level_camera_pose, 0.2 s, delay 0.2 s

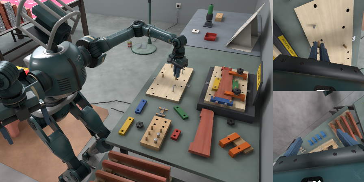R -361 518 497, 1 100 0, 75 -1 66, 110. L 212 716 1102, 0 100 0, -58 0 81, 9. Base. Camera 1605, -2 60 80, 100 3 0
R410630374501600500575499566110 L553679525500600500442500581009 B500500500

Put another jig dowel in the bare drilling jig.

L559686545500600500442500581000
